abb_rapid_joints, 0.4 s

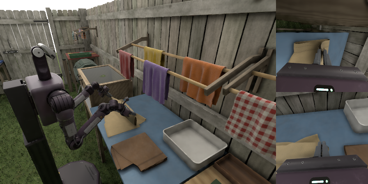R joints -2 -2 -3 126 38 -69 -28, 542 -283 141, 77 -15 -62, -20 -98 -1, 2. L joints 8 -7 2 112 -15 -78 89, 590 167 103, 65 -14 -74, 73 -15 67, 8. Torso joints 694. Base. Camera -55 -1045 811, 58 69 -44, 76 -65 -1
T_ROB_R: MoveAbsJ [-1.6,-2.4,-2.8,126.1,37.6,-69.2,-28.4], vmax, fine, tool0;
T_ROB_R: g_MoveTo 2.2;
T_ROB_L: MoveAbsJ [7.6,-7.3,2.2,111.8,-14.5,-78.0,89.5], vmax, fine, tool0;
T_ROB_L: g_MoveTo 7.6;
Set_torso [693.8];
Set_base [0.0,0.0,0.0];

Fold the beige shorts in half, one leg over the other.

T_ROB_R: MoveAbsJ [-1.8,-2.7,-2.7,126.1,37.5,-68.7,-28.6], vmax, fine, tool0;
T_ROB_R: g_MoveTo 0.0;
T_ROB_L: MoveAbsJ [6.8,-7.0,1.9,111.3,-13.9,-76.6,89.1], vmax, fine, tool0;
T_ROB_L: g_MoveTo 6.2;
Set_torso [701.7];
Set_base [0.1,0.0,0.0];
